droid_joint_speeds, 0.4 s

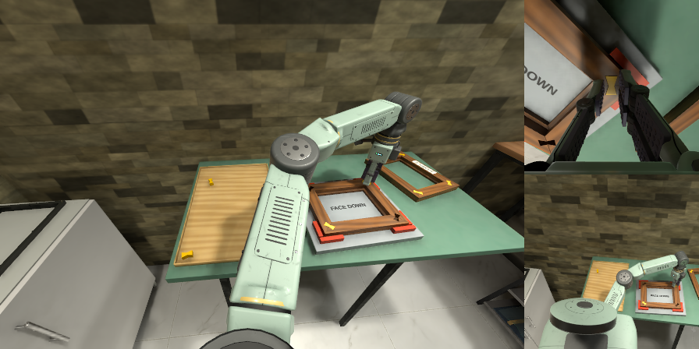R joints 17 105 93 57 76 96 -117, 674 -474 63, 0 0 -100, 68 -73 0, 18. Torso joints 618. Base. Camera 240 -16 489, 77 -15 -62, -19 -98 0

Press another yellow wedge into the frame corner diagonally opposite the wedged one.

[0.02, 0.00, 0.01, -0.02, 0.00, 0.01, 0.01, 1.00, 0.000, 0.000, 0.000, 0.000]
